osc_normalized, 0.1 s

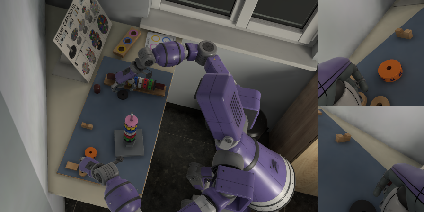R 605 -249 40, -6 13 -99, 91 41 0, 37, tips 15 11 113, 15 83 115, 6 44 74, -10 40 66. L 623 170 32, -4 -13 -99, -94 35 0, 27, tips 16 -18 106, 16 -76 107, 6 -43 75, -10 -40 66. Base. Camera 390 740 1539, 2 -54 -84, -97 -21 12

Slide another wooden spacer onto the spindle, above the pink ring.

[0.000, 0.000, 0.000, 0.000, 0.000, 0.000, 0.22, 0.000, 0.000, 0.000, 0.000, 0.000, 0.000, 0.000, 0.000, 0.000, 0.000, 0.000, 0.000, -0.005, -0.012, -0.022, 0.000, 0.000, 0.000, 0.44, 0.000, 0.000, 0.000, 0.000, 0.000, 0.000, 0.000, 0.000, 0.000, 0.000, 0.000, 0.000, 0.000, 0.000, 0.000]
